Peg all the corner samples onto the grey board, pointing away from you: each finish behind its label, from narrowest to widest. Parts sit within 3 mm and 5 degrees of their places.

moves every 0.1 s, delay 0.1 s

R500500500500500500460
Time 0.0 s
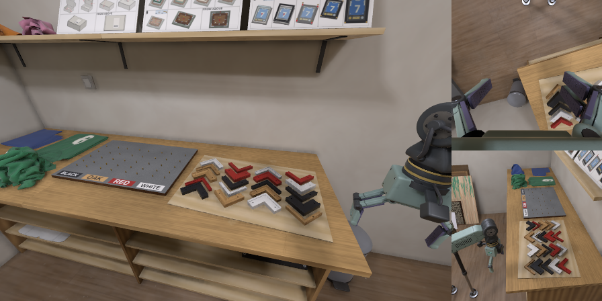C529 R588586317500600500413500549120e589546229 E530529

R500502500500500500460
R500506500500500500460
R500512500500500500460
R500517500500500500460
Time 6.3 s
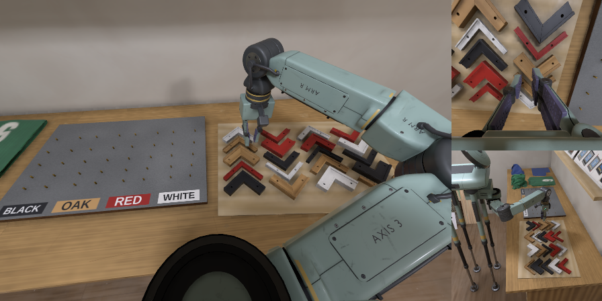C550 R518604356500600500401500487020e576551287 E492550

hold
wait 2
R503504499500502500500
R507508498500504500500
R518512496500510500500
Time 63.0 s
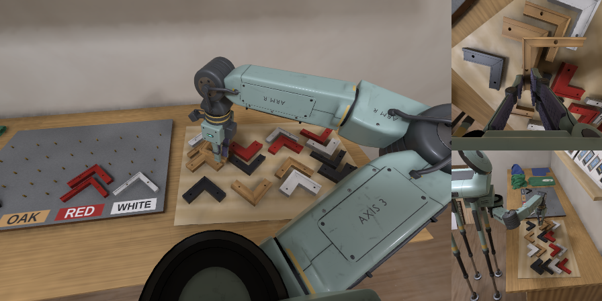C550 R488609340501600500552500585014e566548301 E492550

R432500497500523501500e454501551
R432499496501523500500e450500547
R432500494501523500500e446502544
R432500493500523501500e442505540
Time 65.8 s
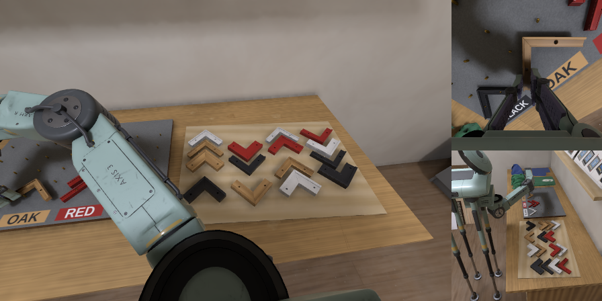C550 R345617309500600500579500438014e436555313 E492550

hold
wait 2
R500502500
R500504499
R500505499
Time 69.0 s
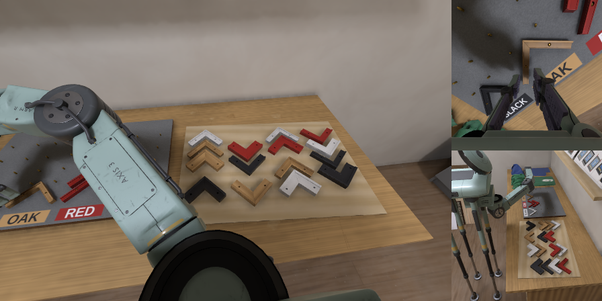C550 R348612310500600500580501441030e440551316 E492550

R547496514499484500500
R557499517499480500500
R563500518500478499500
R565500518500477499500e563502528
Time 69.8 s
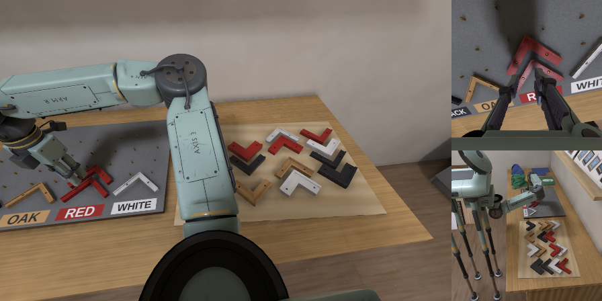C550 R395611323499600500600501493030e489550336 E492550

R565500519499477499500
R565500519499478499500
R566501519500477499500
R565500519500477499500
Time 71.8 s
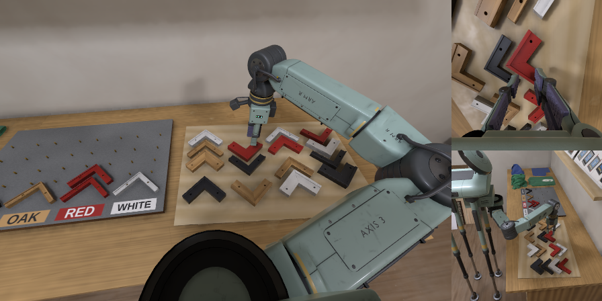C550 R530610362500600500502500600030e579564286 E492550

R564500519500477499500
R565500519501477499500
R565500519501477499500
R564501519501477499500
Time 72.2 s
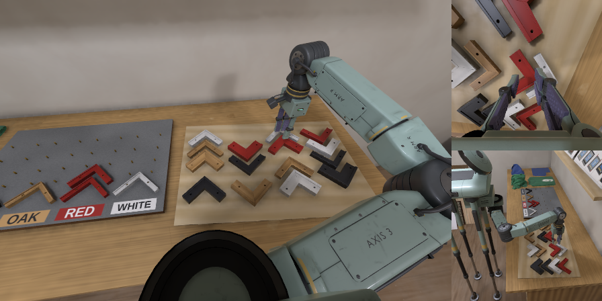C550 R558610370499600500470500595030e581566284 E492550

R563501519500477499500
R562501519500478499500
R560503519501479499500
R554506517501481499500
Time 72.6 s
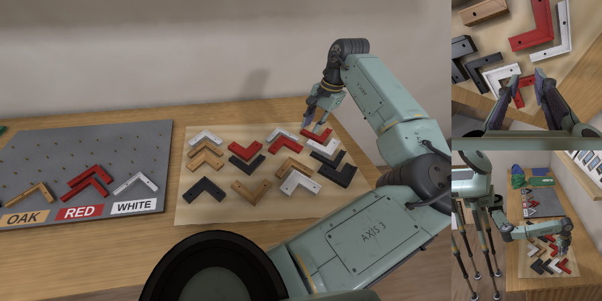C550 R584611377499600499442500581030e578566290 E492550

R543510514501484499500
R529512511501489499500
R516513507501494498500
R506512504500497498500
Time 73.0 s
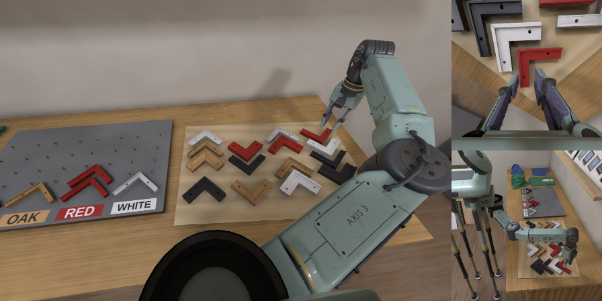C550 R601615382499600500427499568030e574568297 E492550

R501510502500498499500
R500507502
R499504501
hold
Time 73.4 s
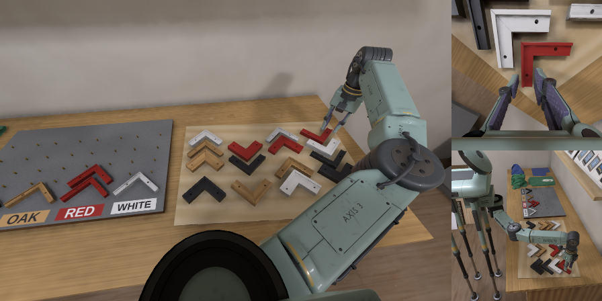C550 R602619382500600500425500566030e574569297 E492550

hold
R500500500
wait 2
R500502500500501500500
R500505500
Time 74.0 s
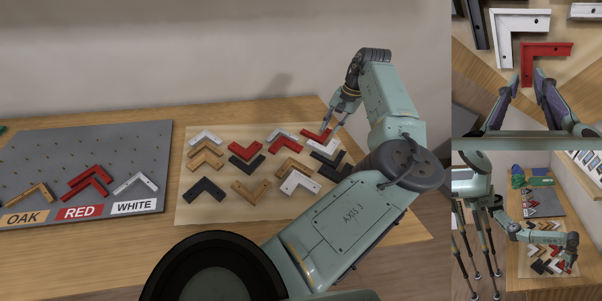C550 R602619382500600500425500567030e575569297 E492550

R501509500
R500511500
R500511500
R500509500
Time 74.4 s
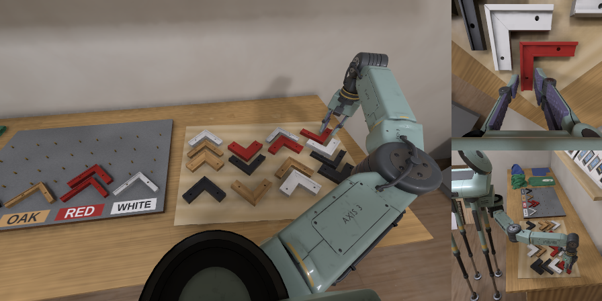C550 R602623382500600500426500567030e575571297 E492550

hold
R500503500500500500486
R500501500
hold
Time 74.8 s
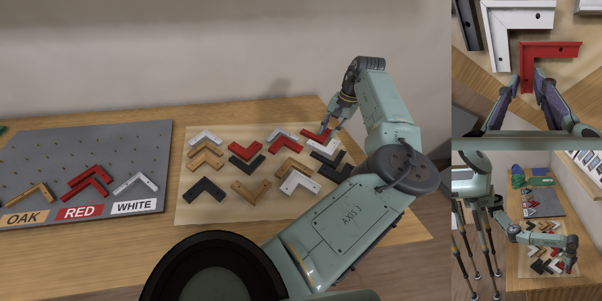C550 R602625382500600500426500567024e575572296 E492550

hold
hold
hold
R500499500500500500490
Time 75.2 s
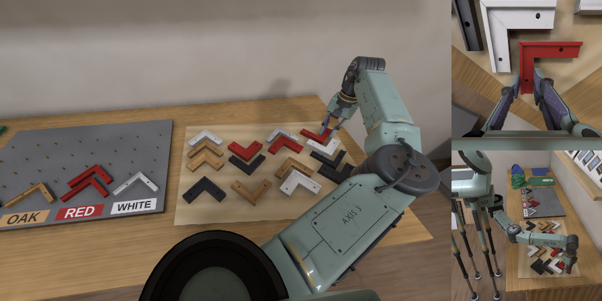C550 R602625382500600500426500567023e575572296 E492550

R500495500
R500490500
R500483500
R499478500
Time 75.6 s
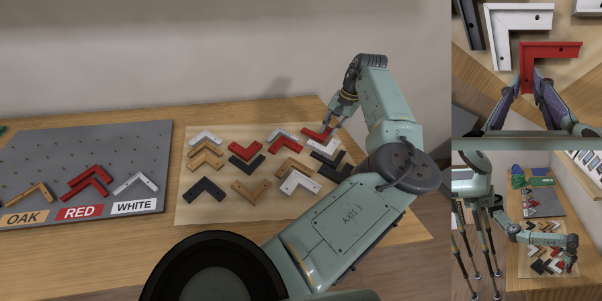C550 R602621382500600500426500567023e575570297 E492550

R497475499500501500500
R493475499500503500500
R482480497500507500500
R470486494500512500500
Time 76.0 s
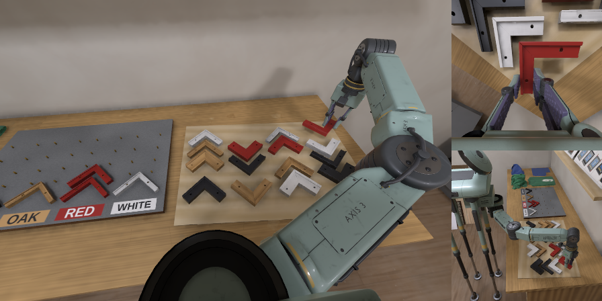C550 R598611382500600500429500571023e575565296 E492550

R456494491500518500500
R445498490500522501500
R437500488500525501500
R434500487499526501500e504503493
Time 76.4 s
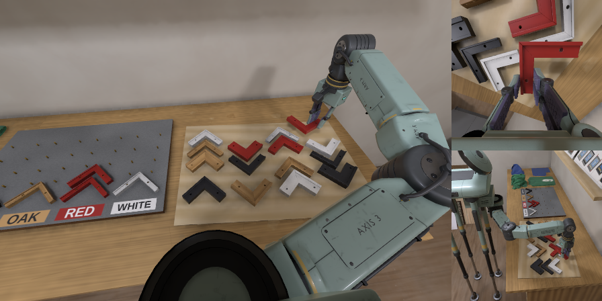C550 R577609378501600501453500588023e578564288 E492550

R434500487499527501500
R433500488499527502500
R433500488500527502500
R433500488500526501500
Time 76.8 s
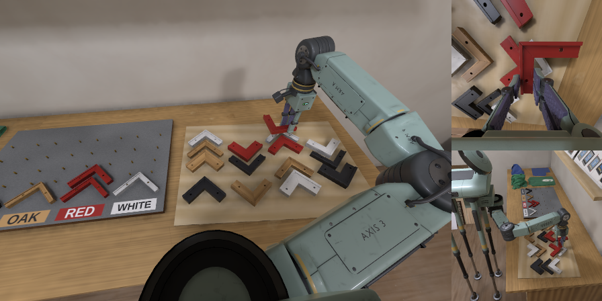C550 R550609372501600500490500599023e578564288 E492550

R432500488500527501500
R433500488499527501500
R432500487499527501500
R432501487500527501500
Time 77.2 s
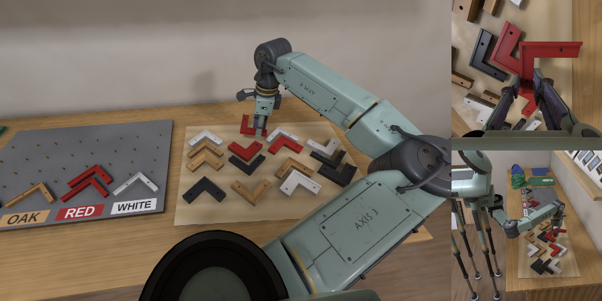C550 R522609367501600500528500596023e574561295 E492550

R433500488500527501500
R433500488500527501500
R432500488500527501500
R435500488500526501500
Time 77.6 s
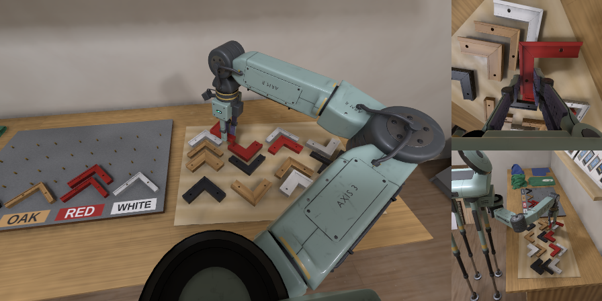C550 R494610362501600500562499579023e565555306 E492550

R435499487500527501500
R433500487500527501500
R434500488500527500500e457488531
R435500488500527500500
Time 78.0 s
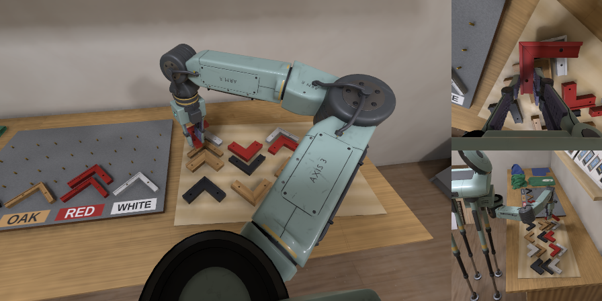C550 R466610356501600500587499550023e548549319 E492550

R434499488500527501500e452501530
R435499488500526501500e451505528
R433500487500527501500e445501525
R434500488501527500500e443493518
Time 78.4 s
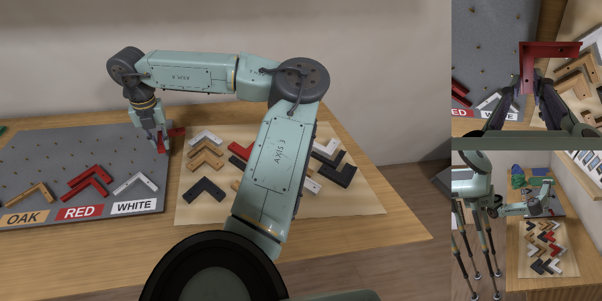C550 R439610351501600499599500514023e527548331 E492550

R433500487501527500500e441497515
R435500488501526501500e441509514
R433500488500527501500e438509510
R435500488500527501500
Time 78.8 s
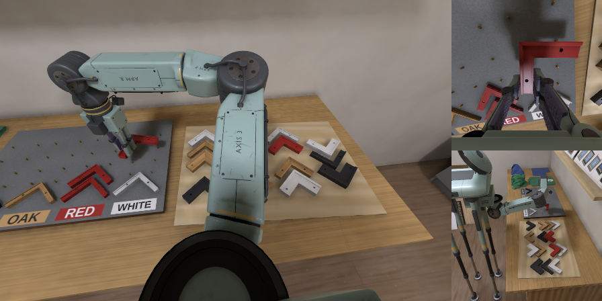C550 R412610346500600499597499476023e501550337 E492550

R437502488501526500500
R442504489501524500500
R452508491501520501500
R464510494501515501500
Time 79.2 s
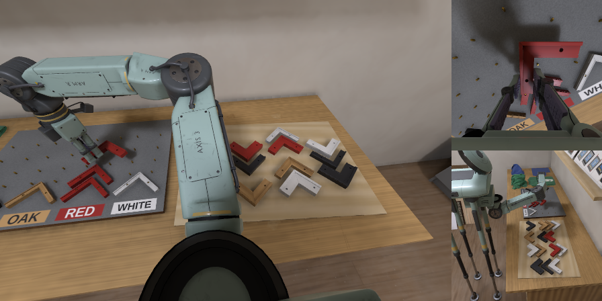C550 R387611341501600499584499445023e477550334 E492550

R479511498501509501500
R490511499500505501500
R497510500
R500507500
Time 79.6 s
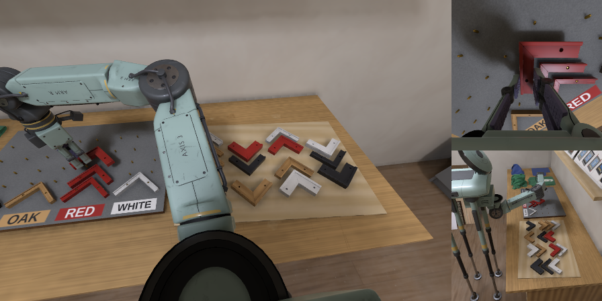C550 R381616340500600500578500438023e472552334 E492550

R500504500
hold
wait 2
R500501500
R500503501
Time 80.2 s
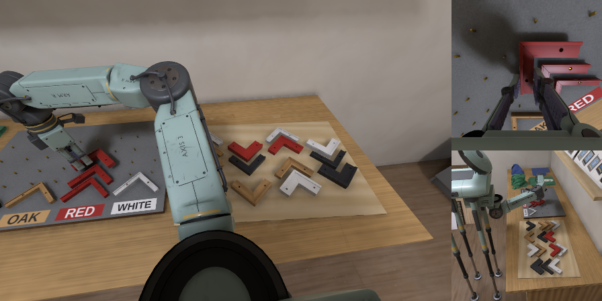C550 R381617340500600500578500438023e472553334 E492550

R500505501
R500505500500499500500
R500505500
R500506500
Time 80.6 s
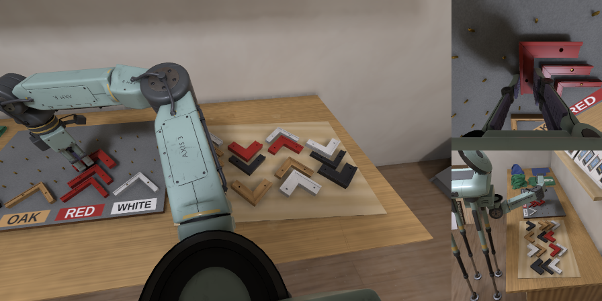C550 R381619340500600500579500438023e472554334 E492550

R500506500
R500505500
R500504500
R500504500
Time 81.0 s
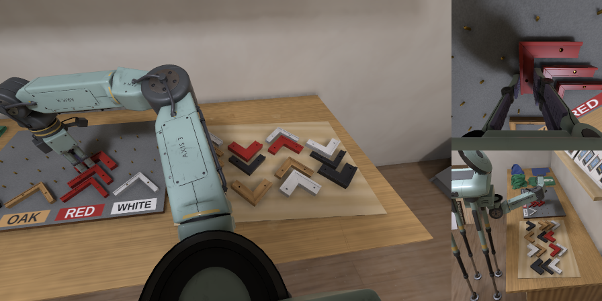C550 R381621340500600500579500439023e472555334 E492550

hold
hold
R500502500500500500510
R500502500500500500504
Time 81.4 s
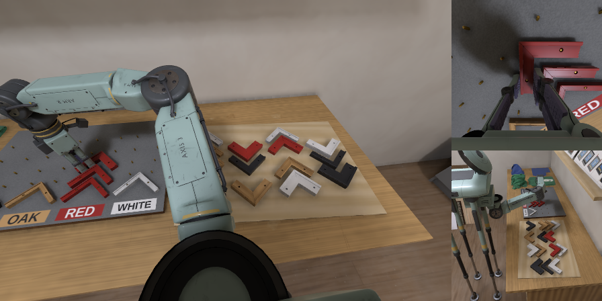C550 R381622340500600500579500439024e471555334 E492550

hold
hold
hold
R500497500
R500493500
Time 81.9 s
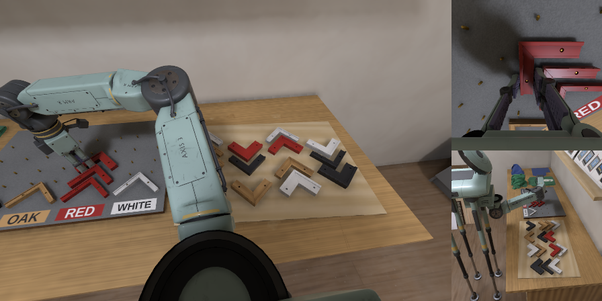C550 R381622340500600500579500439028e472555334 E492550

R500487500
R501483500500500500508
R503482501
R507482501
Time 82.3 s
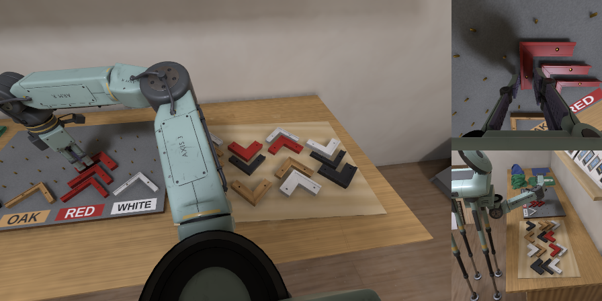C550 R382615341500600500579500439031e472552334 E492550

R518486502
R530490504500501500500
R544495507
R554498508e553496506
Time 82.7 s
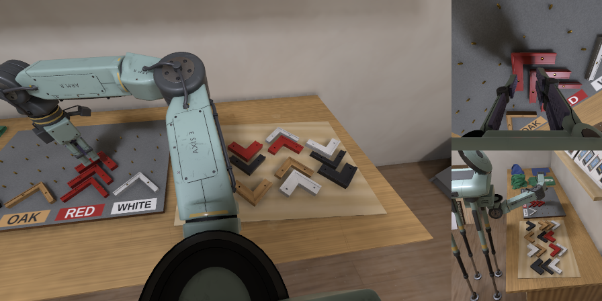C550 R394611342500600501578501438035e484548335 E492550

R562500509
R565500509499501499500
R567501509e564509497
R567501509499501499500e563517495
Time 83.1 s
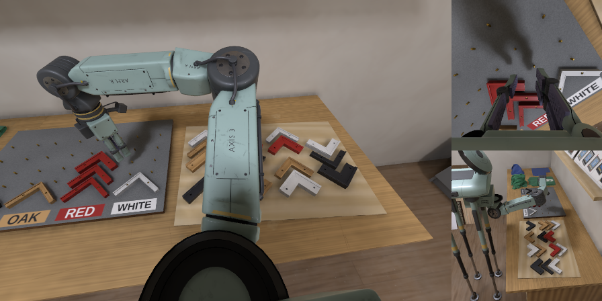C550 R420611346500600500578501437035e510548335 E492550

R568501510e563513489
R567500510e560505482
R566500509500501499500e558504477
R566500510
